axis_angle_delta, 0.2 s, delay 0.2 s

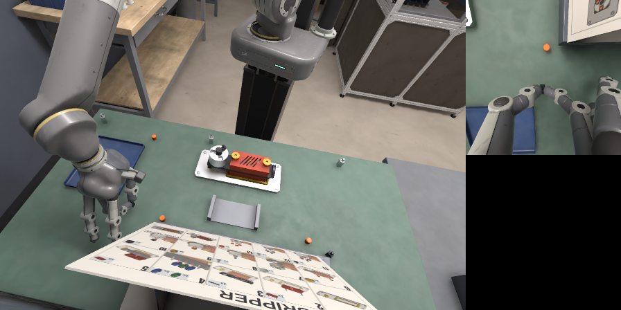R 699 -92 66, -2 14 -99, 97 23 1, 2, tips 0 -15 175, 30 108 170, 0 10 177, -30 106 170. Base. Camera 817 231 641, -56 -22 -80, -47 88 9

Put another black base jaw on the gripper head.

position: -10.9 2.2 3.1; rotation: 0.38 -0.49 0.79 1.7; gripper: 0.0; thumb: 0.0 1.2 -0.5; index: 0.0 0.0 0.0; middle: 0.0 -1.8 -0.9; ring: 0.0 -1.0 0.5
base: 0.0 0.0 0.0
